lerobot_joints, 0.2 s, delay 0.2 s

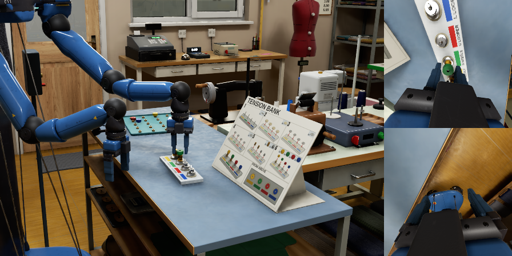R joints -9 23 91 0 -114 9, 556 -139 47, 0 0 -100, 0 -100 0, 94. L joints -11 51 46 0 -96 -63, 693 92 71, 0 0 -100, -96 -27 0, 34. Torso joints 690. Base. Camera 1311 -1420 652, -34 90 -29, 93 36 1
{"right_j1.pos": -9.1, "right_j2.pos": 23.1, "right_j3.pos": 90.8, "right_j4.pos": 0.0, "right_j5.pos": -114.0, "right_j6.pos": 9.1, "right_grip.pos": 100, "left_j1.pos": -11.4, "left_j2.pos": 50.9, "left_j3.pos": 45.7, "left_j4.pos": 0.0, "left_j5.pos": -96.5, "left_j6.pos": -62.8, "left_grip.pos": 37, "t1.pos": 690.5, "forward.pos": 0.0, "left.pos": 0.0, "turn_left.pos": 0.0}

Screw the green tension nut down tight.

{"right_j1.pos": -9.1, "right_j2.pos": 23.1, "right_j3.pos": 90.8, "right_j4.pos": 0.0, "right_j5.pos": -114.0, "right_j6.pos": 9.1, "right_grip.pos": 100, "left_j1.pos": -11.5, "left_j2.pos": 50.9, "left_j3.pos": 45.7, "left_j4.pos": -0.1, "left_j5.pos": -96.5, "left_j6.pos": -10.2, "left_grip.pos": 37, "t1.pos": 690.5, "forward.pos": 0.0, "left.pos": 0.0, "turn_left.pos": 0.0}
